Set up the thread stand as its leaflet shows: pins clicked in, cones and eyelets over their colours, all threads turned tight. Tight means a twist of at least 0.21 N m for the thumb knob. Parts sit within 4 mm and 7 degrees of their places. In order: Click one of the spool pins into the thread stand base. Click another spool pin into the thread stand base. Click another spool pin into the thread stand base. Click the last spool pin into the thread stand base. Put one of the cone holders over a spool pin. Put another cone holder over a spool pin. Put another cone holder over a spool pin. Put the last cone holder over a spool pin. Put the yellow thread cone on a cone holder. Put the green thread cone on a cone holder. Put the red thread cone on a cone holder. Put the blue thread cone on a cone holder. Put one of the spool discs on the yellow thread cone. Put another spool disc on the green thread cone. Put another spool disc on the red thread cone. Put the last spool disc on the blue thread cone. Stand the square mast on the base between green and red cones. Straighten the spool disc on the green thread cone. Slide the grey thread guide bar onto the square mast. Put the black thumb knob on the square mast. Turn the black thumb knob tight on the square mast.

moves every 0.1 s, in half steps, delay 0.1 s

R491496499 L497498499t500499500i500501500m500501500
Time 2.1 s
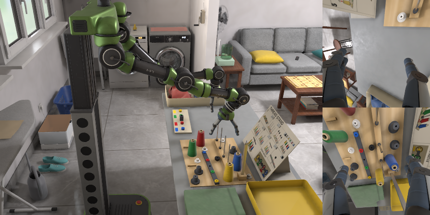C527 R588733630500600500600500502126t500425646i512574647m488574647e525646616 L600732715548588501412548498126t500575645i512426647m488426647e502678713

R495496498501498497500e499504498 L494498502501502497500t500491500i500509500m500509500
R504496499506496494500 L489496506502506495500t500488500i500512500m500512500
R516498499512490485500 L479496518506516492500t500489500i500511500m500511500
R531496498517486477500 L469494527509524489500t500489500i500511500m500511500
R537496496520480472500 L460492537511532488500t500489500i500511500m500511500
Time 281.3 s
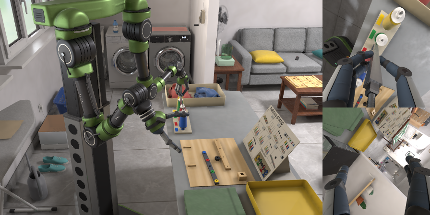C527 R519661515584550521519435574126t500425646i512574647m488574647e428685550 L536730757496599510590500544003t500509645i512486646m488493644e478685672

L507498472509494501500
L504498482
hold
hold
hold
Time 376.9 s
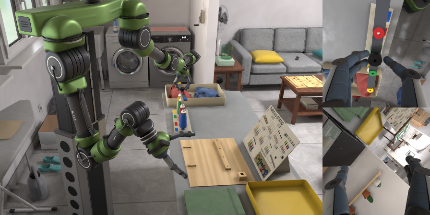C527 R522661477584550523518435574126t500425646i512574647m488574647e429685510 L536717754500600500401500488032t500525645i512476646m488475647e508647683

hold
Lt500496500i500504500m500505500
L497496499500502500500i500505500
L497498499500504500500t500499500i500501500m500501500
L497498499500512500500t500495499i500504499m500504499
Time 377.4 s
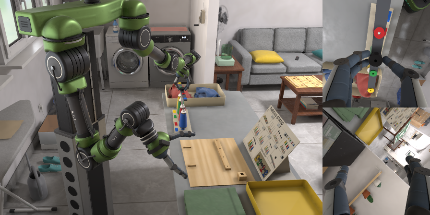C527 R522661477584550523518435574126t500425646i512574647m488574647e429685510 L536717754500600500401500488026t500522645i512479647m488479647e509646684

L497498499500542500500t500490497i500507498m500508498
L497498499500578500500t500487496i500510497m500511497
L497498499500604500500
L497498497500614500500t500488496i500510497m500510497
L496498499502614499500
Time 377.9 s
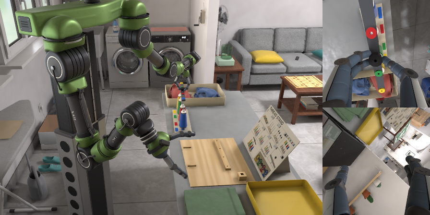C527 R522661477584550523518435574126t500425646i512574647m488574647e429685510 L536718754500600499406500534022t500520645i512480646m488481646e506655677

L496498499502614499500
L496498499502616499500
L496498499500616500500
L497498499502616499500
L498496501502608499500
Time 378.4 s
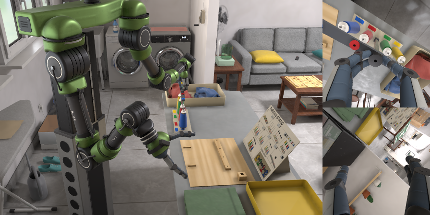C527 R522661477584550523518435574126t500425646i512574647m488574647e429685510 L536718754500600499465501594022t500520645i512480646m488481646e498668666

L496496501502576499500
L496496501502540499500
hold
hold
hold
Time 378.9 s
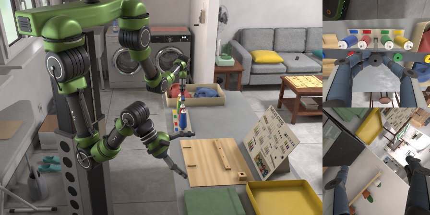C527 R522661477584550523518435574126t500425646i512574647m488574647e429685510 L537718754500600500507500600022t500520645i512480646m488481646e493672662

hold
hold
L495496498
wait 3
L497496497500498500500t500494498i500505498m500505498
L497496497500492500500t500501500i500501500m500501500
L497496497500460500500t500502500i500498500m500499500
L496496499500424500500t500502500i500497500m500497500
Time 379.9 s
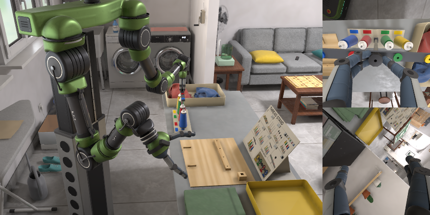C527 R522661477584550523518435574126t500425646i512574647m488574647e429685510 L536718754500600500505500600023t500521645i512480646m488480647e493672662

L496496499500396500500t500502500i500497500m500497500
L497498499500386500500
L497498499500382500500
L498498501501382502500m500498500
L496496499501384502500t500501500i500499500
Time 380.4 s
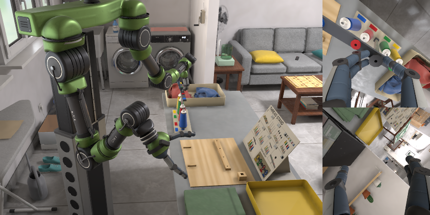C527 R522661477584550523518435574126t500425646i512574647m488574647e429685510 L536717754501600500439501580030t500524645i512477646m488477647e500666667

L496496499501384502500
L495496498500384500500t500501500
L496496499500390500500
L495496498498422501500
hold
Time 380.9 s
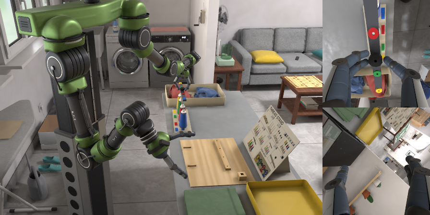C527 R522661477584550523518435574126t500425646i512574647m488574647e429685510 L536717754500600500400500505032t500525645i512476646m488476647e507651680

L497498497500488500500
hold
hold
Lt500496500i500504500m500505500
L496498501500502500500
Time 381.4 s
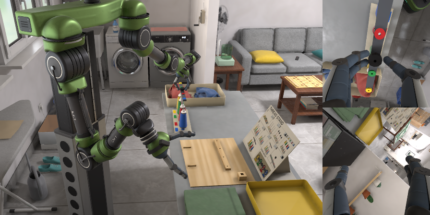C527 R522661477584550523518435574126t500425646i512574647m488574647e429685510 L536717753500600500401500487032t500525645i512476646m488476647e508647683

L496498501500504500500t500499500i500501500m500501500
L496498499500512500500t500496499i500503499m500504499
L497498499499544498500t500491497i500506498m500507497
L497498499499578498500t500488496i500509498m500510497
L497498499500604500500i500508498
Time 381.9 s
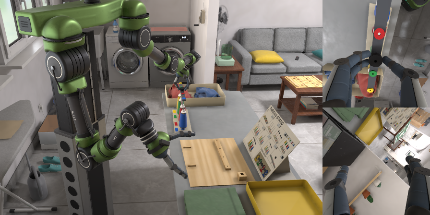C527 R522661477584550523518435574126t500425646i512574647m488574647e429685510 L536717754500600500400500496025t500521645i512480646m488479647e508649682

L497496499502612499500t500489496i500508497m500510497
L497496499503614501500m500511497
L496496501502614499500
L496496501500616500500i500508498
L496496501500616500500
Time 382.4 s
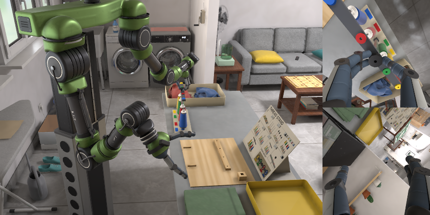C527 R522661477584550523518435574126t500425646i512574647m488574647e429685510 L536718754500600500428500570023t500520644i512481646m488479646e501664669

L497496499502616499500
L497496499502608499500
L496496499502576499500
hold
L497496499502512499500
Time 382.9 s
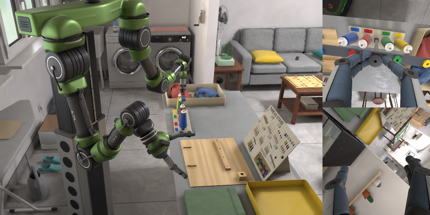C527 R521661477584550523518435574126t500425646i512574647m488574647e429685510 L536717754500600499501501600023t500520644i512481646m488479647e493672662

L497496499
hold
hold
Lt500492498i500506498m500508498
L496496499500492500500t500497499i500502499m500503499
L496498499500460500500t500501500i500499500m500499500
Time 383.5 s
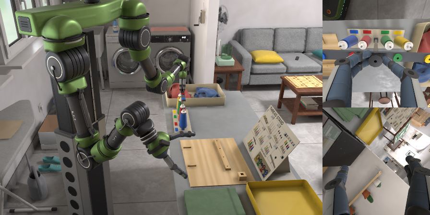C527 R522661477584550523518435574126t500425646i512574647m488574647e429685510 L536717754500600500506500600023t500521645i512481646m488479647e493672662

L497498499500422500500t500502500i500498500m500498500
L497498499500396500500t500502500i500498500m500498500
L497498499500386500500i500498500
L496498499500384500500
L496496499500384500500
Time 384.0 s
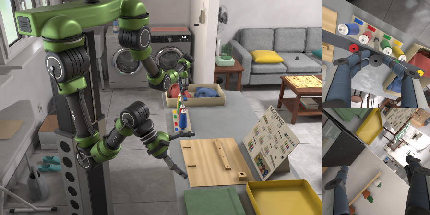C527 R522661477584550523518435574126t500425646i512574647m488574647e429685510 L536718754500600499454501589029t500523645i512478646m488477647e498668666

L496496499501384502500
L495496498501384502500i500498500m500499500
L497496497501384502500t500501500
L495496498500390500500
L496496499500422500500t500502501
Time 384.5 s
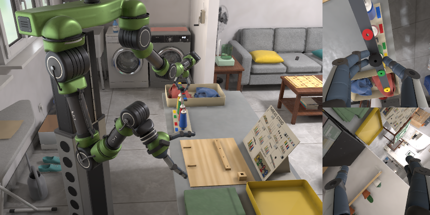C527 R522661477584550523518435574126t500425646i512574647m488574647e429685511 L536718754500600500402500522030t500524645i512476646m488476647e506655677

hold
hold
hold
L497498497500500500500
hold
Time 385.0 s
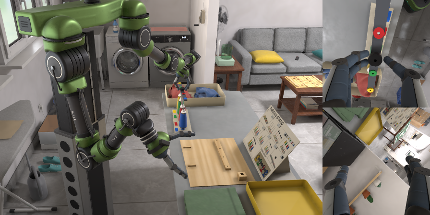C527 R522661477584550523518435574126t500425646i512574647m488574647e429685510 L536717754500600500401500488033t500526646i512476646m488476647e508647683

Lt500495500i500503501m500505500
Li500504501
L496498499500502500500i500505500
L496498499500504500500t500495499i500503499m500504499
L497498499500512500500t500492497i500505498m500506498
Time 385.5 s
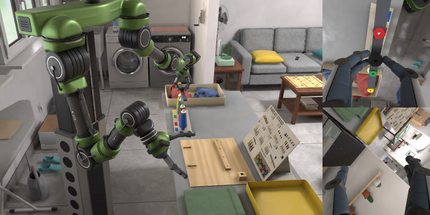C527 R522661477584550523518435574126t500425646i512574647m488574647e429685510 L536717754500600500401500488026t500522646i512479647m488479647e508647683

L497498499499542498500t500491497i500505498m500507498
L498498501499578498500i500506498m500508498
L497496499500602500500t500491497i500507498m500509497
L497496499500612500500t500490497
L496496499503614501500i500507498m500509497
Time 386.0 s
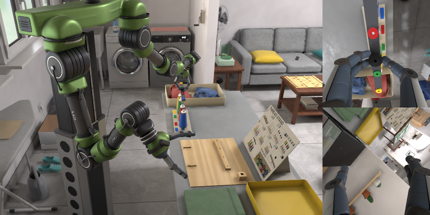C527 R522661477584550523518435574126t500425646i512574647m488574647e429685510 L536718754501600499403501525023t500520645i512480646m488480647e506655677

L496496499502616499500
L496496499502616499500
L496496499500614500500i500507498
L498496501502614499500t500489496i500508498m500510497
L498496501502608499500
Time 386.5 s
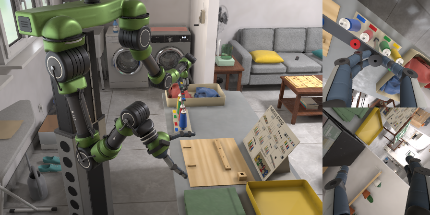C527 R522661477584550523518435574126t500425646i512574647m488574647e429685510 L536718754500600499456501590022t500520645i512480646m488480647e498668665

L498496501502576499500
L496496499502540499500t500490497i500507498
Lm500509497
Lt500491497
Li500506498
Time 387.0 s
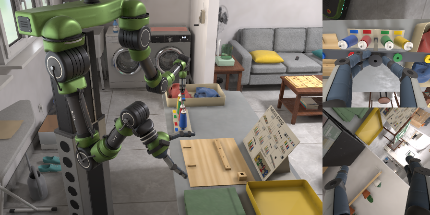C527 R522661477584550523518435574126t500425646i512574647m488574647e429685510 L536718754500600500506500600022t500520645i512480646m488480647e493672662

Lt500493498i500504499m500506498
L497496499500498500500t500498499i500502499m500502499
L497498499500490500500t500501500i500499500m500499500
L497498499500460500500t500502500i500498500m500498500
L495498498500424500500t500503500i500497500m500497500
L495498498500396500500t500503500i500497500m500497500
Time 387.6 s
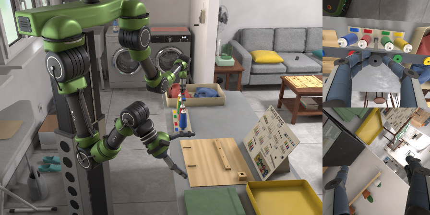C527 R521661477584550523518435574126t500425646i512574647m488574647e429685510 L536717754500600500493500600027t500522645i512479647m488478647e493672662

L497498499500386500500
L498498501500384500500
L498496501501384502500i500499500
L496496499501384502500
L495496498501384502500t500501500
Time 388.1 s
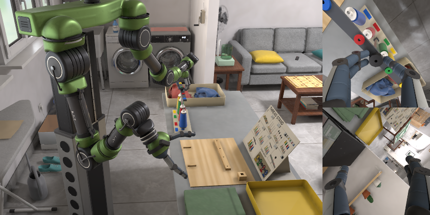C527 R522661477584550523518435574126t500425646i512574647m488574647e429685510 L536718754500600500420500561032t500525645i512476647m488476647e502664670

L495496498500384500500
L495496498500390500500
L495496498500424500500
L495496498498460501500
hold
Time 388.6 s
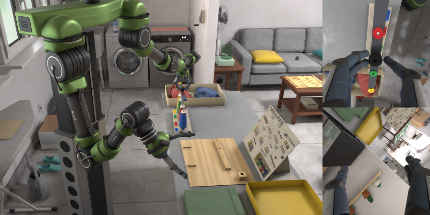C527 R522661477584550523518435574126t500425646i512574647m488574647e429685510 L536718754500600500400500490033t500526645i512476647m488476647e508648682

hold
hold
L498498501502502499500t500496500i500504500m500505500
L498498501502504499500t500495500i500505500
L497498499500506500500t500499500i500501500m500501500
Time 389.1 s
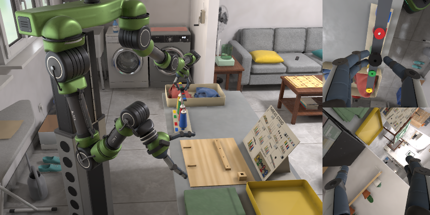C527 R522661477584550523518435574126t500425646i512574647m488574647e429685510 L536717754500600500401500488029t500524645i512477647m488477647e508647683

L497498499500512500500t500496499i500504499m500504499
L497498499500542500500t500492497i500506498m500507498
L497498499500576500500t500494499i500504499m500505499
L497498499500602500500t500494498i500504499m500505498
L496498499500612500500t500493498i500506499m500506498
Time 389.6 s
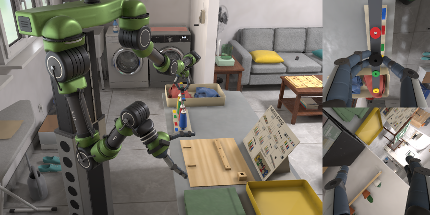C527 R522661477584550523518435574126t500425646i512574647m488574647e429685510 L536717754500600500401500517024t500521645i512480646m488480647e507652680

L496498499502614499500t500492497i500507498m500507498
L496498499502616499500t500491497m500508498
L496498499502616499500t500489496i500508497m500509497
L496498499500616500500i500509497
L497498499500614500500t500489496m500510497
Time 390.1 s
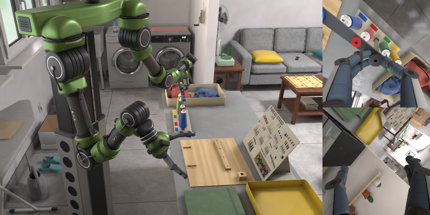C527 R522661477584550523518435574126t500425646i512574647m488574647e429685510 L536718754500600500449501586022t500520645i512481646m488480646e500666667

L498496501502608499500
L498496501502576499500
L496496501502540499500
hold
hold
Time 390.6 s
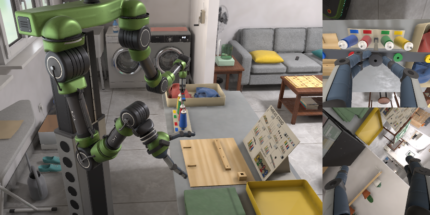C527 R521661477584550523518435574126t500425646i512574647m488574647e429685510 L536718754500600500506500600022t500520644i512481646m488480646e493672662

hold
L497496497500498500500t500492498i500507498m500508498
L497498497500490500500t500497499i500502499m500503499
L495498498500458500500t500501500i500499500m500499500
L496498499500424500500t500502500i500498500m500498500
L497498499500398500500t500502500i500497500m500497500
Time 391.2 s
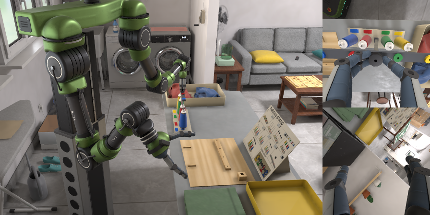C527 R521661477584550523518435574126t500425646i512574647m488574647e429685510 L536718754500600500498500600024t500521645i512480646m488479647e494672662

L497498499500386500500
L496498499501384502500
L496496499501384502500
L497496499501384502500t500501500i500499500m500499500
L496496499500384500500
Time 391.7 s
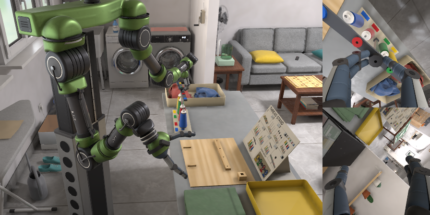C527 R522661477584550523518435574126t500425646i512574647m488574647e429685510 L536718754500600499426501568029t500523645i512477646m488477647e502664670

L496496499500384500500t500502500i500499500
L496496499500390500500
L495496498501422502500
hold
hold
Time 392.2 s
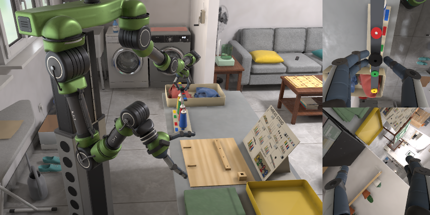C527 R522661477584550523518435574126t500425646i512574647m488574647e429685510 L536718754500600500400500493032t500525645i512476646m488476647e508648682

hold
hold
hold
hold
L498498501
L498500501
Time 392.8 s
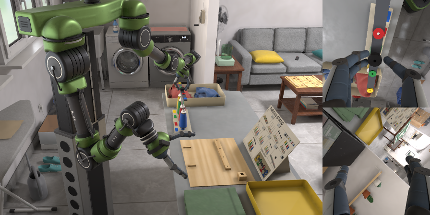C527 R522661477584550523518435574126t500425646i512574647m488574647e429685510 L536717753500600500401500488032t500526645i512476646m488476647e508647683

hold
hold
hold
Lt500497500i500504500m500504500
L497498499500502500500t500496500m500505500
L497498499500504500500i500504500
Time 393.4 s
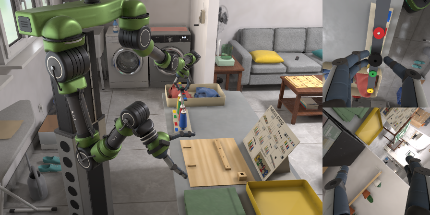C527 R522661477584550523518435574126t500425646i512574647m488574647e429685510 L536718754500600500401500488031t500525645i512477646m488477647e509646684

L497498499500512500500t500499500i500501500m500501500
L497498499499542498500t500494498i500504498m500504498
L497498499499576498500t500490496i500508497m500508497
L497498499500602500500t500489496i500509497m500509497
L497496499502612499500t500489497
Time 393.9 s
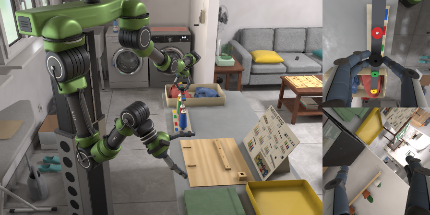C527 R522661477584550523518435574126t500425646i512574647m488574647e429685510 L536718754500600500400500509024t500522644i512480646m488480646e507651680

L496496499502614499500i500509498
L496496499502614499500
L496496499501612502500
L496498499503612501500
L498498501502614499500
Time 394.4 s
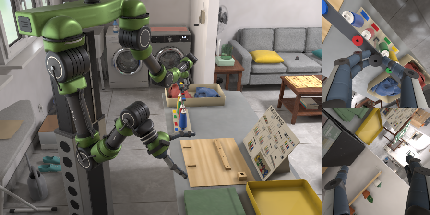C527 R522661477584550523518435574126t500425646i512574647m488574647e429685510 L536718754501600499434501575023t500521644i512480646m488481646e500666667

L497496499502608499500
L498496501502576499500
hold
hold
hold
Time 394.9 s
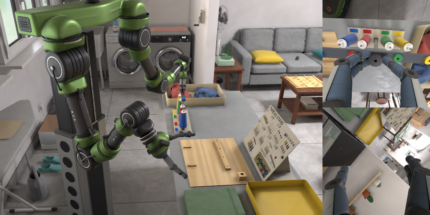C527 R521661477584550523518435574126t500425646i512574647m488574647e429685510 L537718754500600500503500600023t500521645i512480646m488481646e493672662

hold
L495496498500500500500
hold
Lt500495499i500505499m500504499
L497498499500498500500t500499500i500501500m500501500
L497498499500478500500t500501500i500499500m500499500
L496498499500442500500t500502500i500497500m500497500
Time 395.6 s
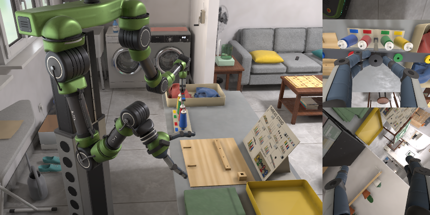C527 R522661477584550523518435574126t500425646i512574647m488574647e429685510 L536718754500600500504500600025t500522645i512479647m488480646e493672662

L496498499499408498500
L497498499500390500500
L497498499500386500500m500499500
L497498499501386502500t500501500i500499500m500499500
L496496499501386502500m500499500
